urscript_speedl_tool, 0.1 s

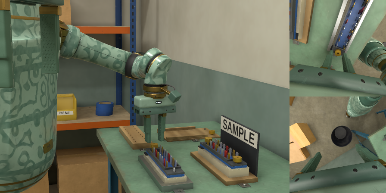R -130 47 418, 0 100 0, 14 0 99, 110. L 30 308 1021, 0 100 0, -92 0 -40, 30. Base. Camera 384, 0 18 98, 100 -1 0

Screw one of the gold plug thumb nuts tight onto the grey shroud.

speedl(in_tool([0.000, 0.000, 0.000, 0.00, 0.00, 0.00]), a=5) # right
rq_move(0) # right
speedl(in_tool([0.000, 0.000, 0.000, 0.00, 0.00, -2.12]), a=5) # left
rq_move(187) # left
set_base([0.000, 0.000, 0.00])
